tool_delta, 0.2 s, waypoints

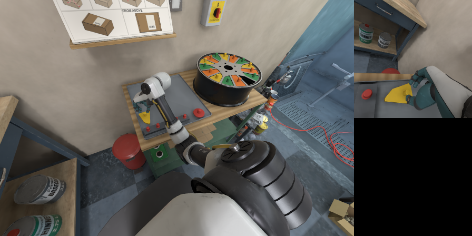R -158 506 430, 0 100 0, -98 0 17, 26, tips 15 26 125, 24 68 125, 6 68 126, -10 40 66, -21 39 59. Base. Head -40 49. Camera 1371, 4 79 61, 100 -6 0

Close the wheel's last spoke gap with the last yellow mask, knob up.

R499500500500500500501t500499500i500500500m500500500r500500500l500500500 E500500
